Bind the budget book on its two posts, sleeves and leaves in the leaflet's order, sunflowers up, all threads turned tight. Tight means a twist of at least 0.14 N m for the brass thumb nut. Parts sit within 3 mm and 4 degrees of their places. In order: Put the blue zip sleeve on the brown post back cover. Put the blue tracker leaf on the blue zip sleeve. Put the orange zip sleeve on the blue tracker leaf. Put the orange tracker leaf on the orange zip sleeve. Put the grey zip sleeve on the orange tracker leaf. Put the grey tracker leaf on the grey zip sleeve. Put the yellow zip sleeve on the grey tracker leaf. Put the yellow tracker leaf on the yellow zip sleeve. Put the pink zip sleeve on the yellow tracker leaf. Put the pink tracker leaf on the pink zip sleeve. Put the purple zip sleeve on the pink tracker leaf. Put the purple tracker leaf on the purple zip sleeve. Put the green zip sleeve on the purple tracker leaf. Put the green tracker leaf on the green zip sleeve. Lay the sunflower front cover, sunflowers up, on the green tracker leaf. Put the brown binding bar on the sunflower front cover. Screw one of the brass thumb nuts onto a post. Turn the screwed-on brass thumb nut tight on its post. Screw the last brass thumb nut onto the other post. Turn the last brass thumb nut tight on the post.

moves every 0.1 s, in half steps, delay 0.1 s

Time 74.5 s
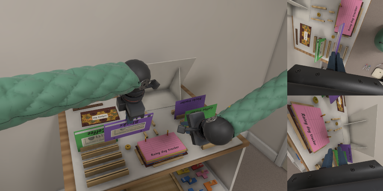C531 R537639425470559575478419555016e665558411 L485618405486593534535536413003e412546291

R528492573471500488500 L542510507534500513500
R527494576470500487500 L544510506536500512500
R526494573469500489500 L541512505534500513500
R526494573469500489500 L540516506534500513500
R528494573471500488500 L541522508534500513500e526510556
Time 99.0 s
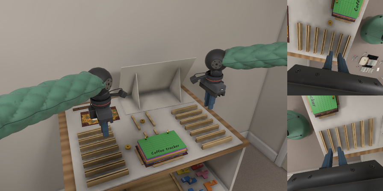C531 R568635450500600500463500593016e684555404 L461635408500600500537500407016e406561295

B512509500
B517511500
B521513500
B523515500
B526518500
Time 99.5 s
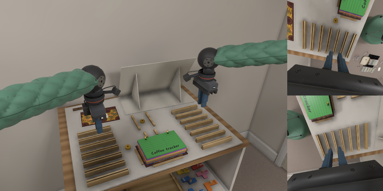C531 R560635456500600500463500593016e676555409 L453635414500600500537500407016e399561300

B528519500
B529520501
B531521501
B532521500
B531520500
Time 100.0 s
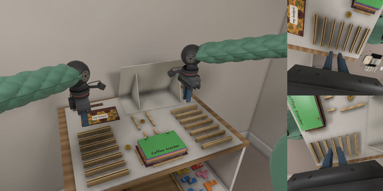C531 R545635466500600500463500593016e661555420 L438635424500600500537500407016e383561310

B529519501
B528518501
B525517500
B522515500
B519513500
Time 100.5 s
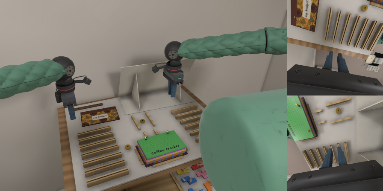C531 R529635477500600500463500593016e646555430 L422635434500600500537500407016e368561321

B515510500
B511507500
B506504500
hold
hold
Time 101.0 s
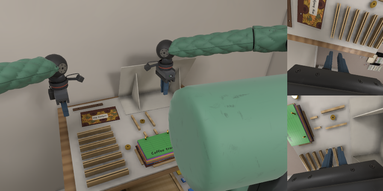C531 R522635482500600500463500593016e638555435 L415635439500600500537500407016e361561326

hold
hold
hold
hold
hold
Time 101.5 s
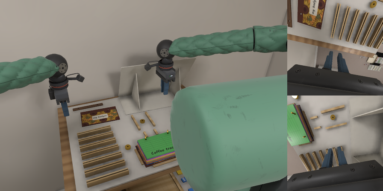C531 R522635482500600500463500593016e638555436 L415635439500600500537500407016e361561326

hold
R489506492504500491540 L491508512500500500540
R475516486508502482540 L479522529500502500540
R461522482511502474540 L470536541500502500540
R454526477511502467540e378472523 L465542549500502500529e514526547
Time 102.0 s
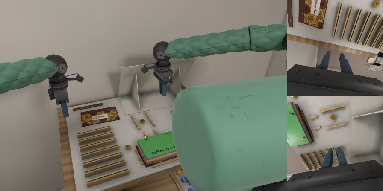C531 R520636481505600502463500593016e632553437 L414636441500600500537500407031e361563328

R448530476512502464530e361472521 L461542550500504500500e515526549
R446528479515502465500e358488520 L463538550e516530550
R439530488514502467500e362528531 L466538550503502501500e516534550
R429534500511502469500e357546530 L467540552503504501500e517536552
R424534516509502475500 L468542554e521538555
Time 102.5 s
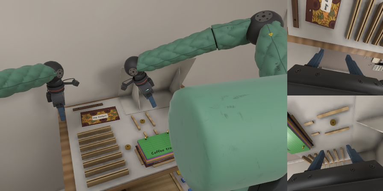C531 R506645476535593513465500594069e599548442 L404648455500600499534499406070e364569338

R422532528507502483500 L467540552501502502500e522538554
R424526536506502490500 L469536548501502502500e523542556
R429524541503500494500 L471532543503504501500e522538549
R432522543503500496500 L479522532e519530540
R433522545502502499500 L487514523
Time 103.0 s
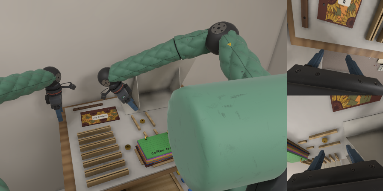C531 R483655484553583518467500595069e567557444 L393661471500600500531500405070e368577349

R435522544502502499500 L495504512
R437522543502502499500
R452516533502500499500
R469508523502500499500e439546492
R488500511e458530493
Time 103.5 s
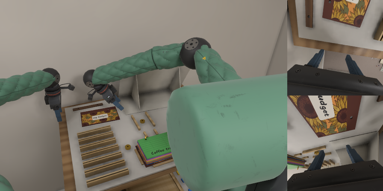C531 R465662495555582517469501595069e547570443 L391664474500600500531500405070e369578351

R499498503 L504496498
hold
hold
hold
hold
L501496497
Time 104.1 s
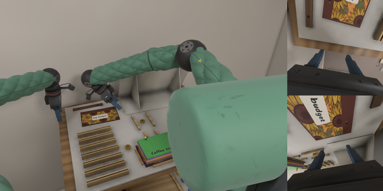C531 R463662497555581518469500595069e544571442 L391664474500600501531501405070e369579351

hold
hold
hold
R506514499 L504512500498502501500
R510530501 L504530500
R509538504 L505540502
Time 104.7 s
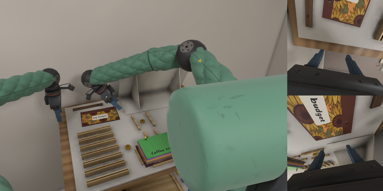C531 R463664497555581518469500595069e544572442 L391665474500600500530500405070e369579352

R508536502 L504536500
R505530497e478536501 L504526498e511524524
R503520496 L504518498
R498506496 L504506498
R494500497501500502500
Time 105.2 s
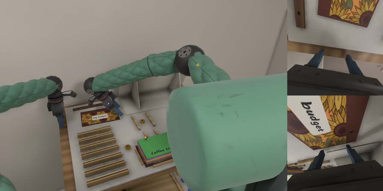C531 R464673498555581518469500595069e543577443 L391674474500600500530500405070e369583353

R485498494498500508500 L502496499
R482498492495500516500
R479500491494500522500
R476500490492500527500
R471500488491500530500e517528511
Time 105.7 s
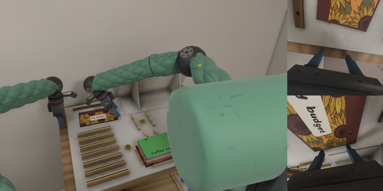C531 R460674496547587515469500595069e545578444 L392675474500600500530500405070e369584354

R467500489490500533500e513528511
R464500488490500533500 L504496498
R466500487490500533500
R468500488490500533500 L504496500
R472500490491500530500
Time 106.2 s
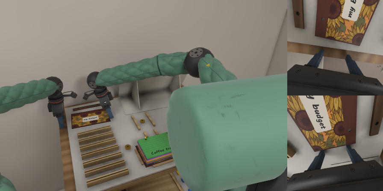C531 R450674493520598507470500595069e554581448 L392675474500600500530500405070e369584353

R476500490491500525500
R481498490494500519500e503530505
R490498494497500511500e492524502 L504496498
R496498497e484522500 L507498501
R496498497 L510498501
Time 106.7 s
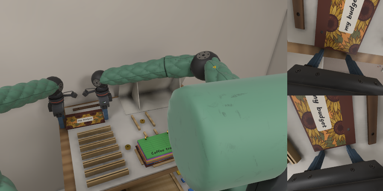C531 R444675491500600500470500595069e561585450 L392675474500600500530500405070e369584354

R494498497 L513496502
L512496501
hold
hold
R495476496 L512472501
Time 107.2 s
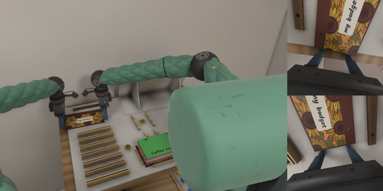C531 R444675491501600500470500595069e560586450 L392675475499600499530500405070e370584354

R499452494 L515450499
R516434482e511480499 L532434487e507482505
R535432472e532470501 L550434475501500497500e507474501
R558446460500498504500e555474505 L575446462e504478498
R575470450e572484507 L592470452501500497500e502490499
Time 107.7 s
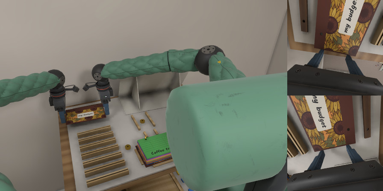C531 R448664489501600501469500595069e566578450 L397664472499600500531500405070e369577351

R582482446e578490506 L599484448e504492503
R582484446498498501500e576492502 L599484448500500496500e505492504
R581484445e577492499 L599484447e507492505
R586482440e580492497 L602482445501500497500e509490509
R587480442497498504500e581494495 L602482445501500497500e511490512
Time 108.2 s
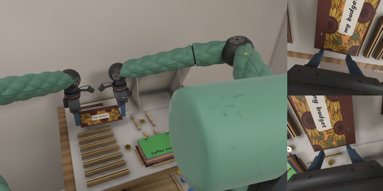C531 R471659476501600501468499595069e591570450 L420659458499600500532500405071e369570347

R585482443e579496491 L602482445e513492516
R583484444498498501500e577500490 L600484446500498496500e517492518
R585482443498498501500e579500487 L602484445e519490522
R585484443e580500484 L603484447e522490524
R585484443498498501500e580504480 L601482448501500497500e524488528
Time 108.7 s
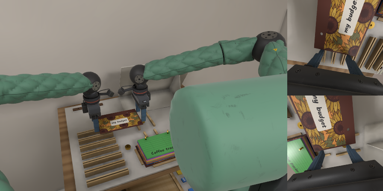C531 R496655462501600501466499594069e617565446 L445655443498600500534500406071e371564347

R583484444e579506478 L600482446501498497500e527488529
R582482442496498502500e583508473 L599484444e528488530
R584482441496498502500e586510470 L602484445e531488533
R584482441496498502500e585512468 L600482446e535486536
R584484441e585516463 L600484446502500495500e538486536
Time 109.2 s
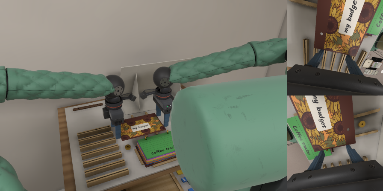C531 R520652448501600501465499594069e642564438 L470652429498600499535500406071e378557353

R577488445498498501500e579520464 L595488449502498495500e539488538
R561508453e561526474 L577508458e534502538
R539526467496498502500e538528486 L555526471
R515534481e512526501 L531536486
R497530490e497522511 L514530497
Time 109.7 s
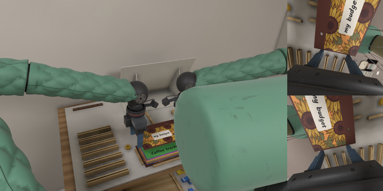C531 R540653436501600501464499593069e662569429 L490653417498600499536500407071e387553361

R492516493e492512511 L507518501
R493502492
hold
R493496492
L507496501
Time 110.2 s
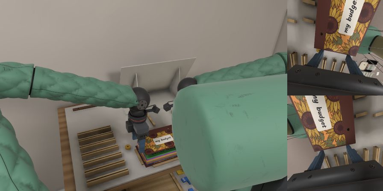C531 R541658436501600501464500593069e662571429 L491658416499600499536499407071e388555363

hold
R490498494 L506500499
R491500491 L505502497
R491502491499500503500 L505504497503500496500
R492504493 L506506499
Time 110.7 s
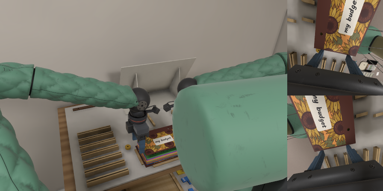C531 R541658436501600501463500593069e662571429 L491659416499600499537499407071e388555363

R492510493 L507510501
R492516493 L507516501
R492516493 L507516501
R493512495 L507514501
R493506495 L507508501
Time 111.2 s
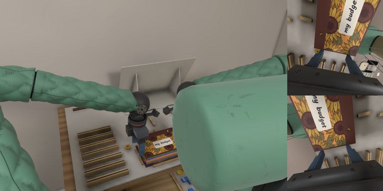C531 R541662435501600501464500593069e661573430 L491663416499600499537499407071e388557364

R492504493 L509504500
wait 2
R493496495
hold
R493496495499500503468 L507496501502500495466
R501496497 L499496498
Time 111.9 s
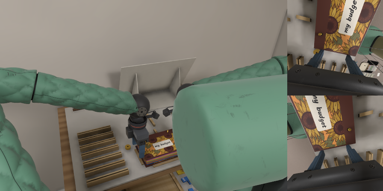C531 R541664435501600501463500593069e661574431 L491665416498600499537499407071e388558365

R512496501 L490496494
R515478503e514498488 L485478497
R514454504 L485456506e490488481
R525440512500494500500 L471458534502500499500e491494487
R543440525500484500500 L450480563e485516494
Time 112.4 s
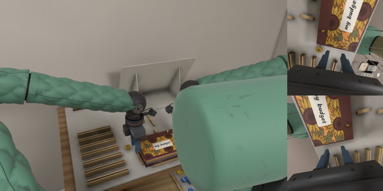C531 R544660437500600501463500593037e665572427 L488660416501600500537499407037e385557361

R553446535500478500500 L437496582e487528500
R556454536498472501500 L435504585e492528507
R546462530500474500500 L433504586e495530512
R533472519500478500500 L432502585e496532514
R516484509 L433504582501502502500e504532520
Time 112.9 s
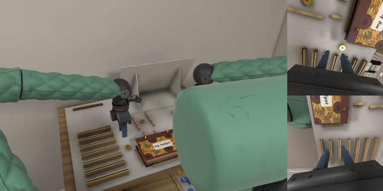C531 R557647445499600500445500584037e679574417 L472658438501600499537499407037e381561359

R505492502502496499500 L434504584e509530525
L436502584e510532527
L436502584e513532529
L436504584e518532533
L436502584e522534536
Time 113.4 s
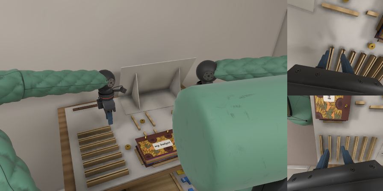C531 R559645447499600501440499580037e681575415 L454660461501600499536499407037e382568363

L435502585e525536539
L436502583e529536541
L435502585e535540547
L436502584e538546550
L437502582e545546553
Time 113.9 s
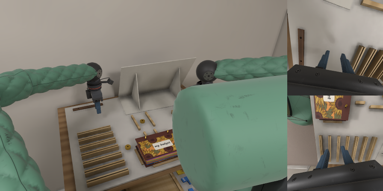C531 R559645447499600501440499580037e681575415 L436662485501600499536499407037e387575372

L435504585e554550557
L442504577501502502500e561548558
L446504572e565552558
L462510548e553548547
L482520521
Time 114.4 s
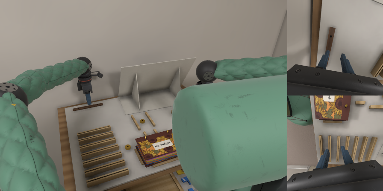C531 R559645447500600501440499580037e681575415 L419663507501600498535498406037e399585384

L492516507
L498504501503500501500
hold
hold
hold
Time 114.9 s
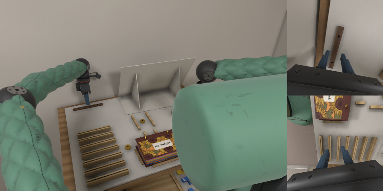C531 R559645447499600501440499580037e681575415 L417667511500600499535499406037e401589386

hold
hold
R496496497 L497496495
hold
R496496497
hold
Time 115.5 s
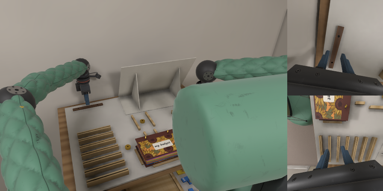C531 R559645447499600501440499580037e681575416 L417667511500600500535500406037e401589386

hold
L500516496
L500534496
L498536496
L499524498
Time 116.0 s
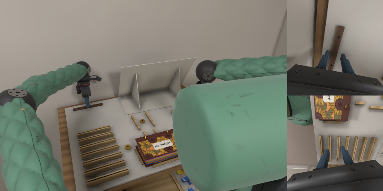C531 R559645447499600501440499580037e681575416 L417671510500600499535499406037e401591386

L499512498
hold
hold
L498496496500500500464
L498498496
hold
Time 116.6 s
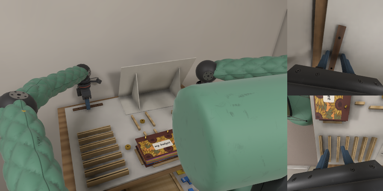C531 R559645447499600501440499580037e681575416 L417675511500600499535499406035e401593386

hold
L501492497e521510514
L503470494e518496513
L509446488e512482505
L536442469e498472492
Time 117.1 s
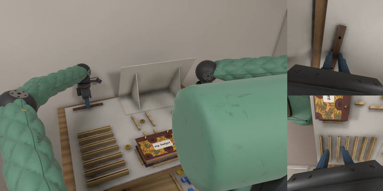C531 R558645447499600501440499580037e681575416 L417674510500600499535499406019e401591386

L563454448e487472484
L577470436500500500500e486472483
L585482429e488478486
L586488428e493478488
L585488431e499482494
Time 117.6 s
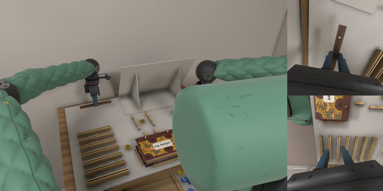C531 R559645447499600501440499580037e681575416 L434663497499600500535501406019e394579379

L586488428e500486496
L586486428e504484498
L585488429499498498500e508486502
L588488427e512486505
L588488427e515486508
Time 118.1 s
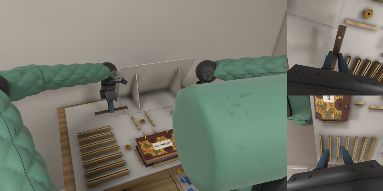C531 R558645447499600501440499580037e680575416 L457660479499600500535501407019e392570374

L587486430e519486510
L585488431e523486513
L588488427e526484515
L585486429e529484516
L585486429e530486518
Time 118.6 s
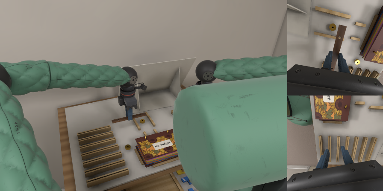C531 R559645447499600501440499580037e680575416 L482657460500600500536500407019e396563374

L587488430e534488520
L587486430e539486522
L579490432e539490522
L569494442500498500500e537494523
L544510463e526508522
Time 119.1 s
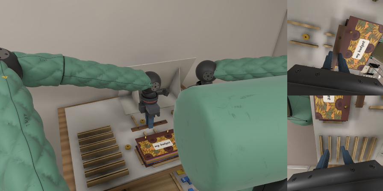C531 R559645447499600501440499580037e680575416 L505655442500600500536500407019e405556377

L517522482e515520519
L502518495e505520513
hold
hold
hold
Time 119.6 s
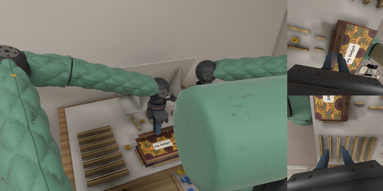C531 R558645447500600501440499580037e680575416 L511658437500600500537500407019e408556380

L499500498
L497506499
L497512499
L499516498
L499516498
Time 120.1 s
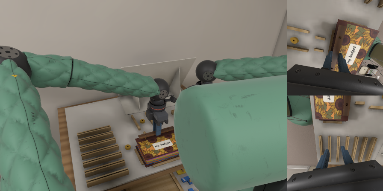C531 R559645447499600501440499580037e680575416 L511660437500600500537500407019e408557380

L499514498
hold
L500500496
hold
L499498498
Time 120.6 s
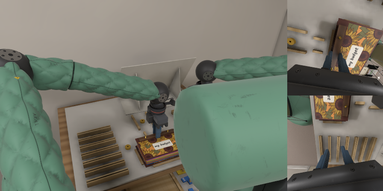C531 R559645447499600501440499580037e680575416 L511663437500600500537500407019e408559382

hold
hold
L498496496500502500519
hold
L499496498500500500500
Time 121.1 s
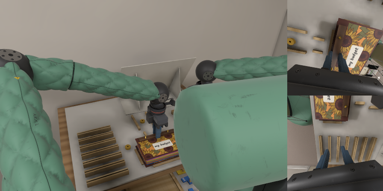C531 R559645447499600501440499580037e680575416 L511663437500600500536500407023e408559382

hold
R488500502 L498486496
R467506511 L495466496e502488495
R443512522 L477454492
R425518529 L448456485
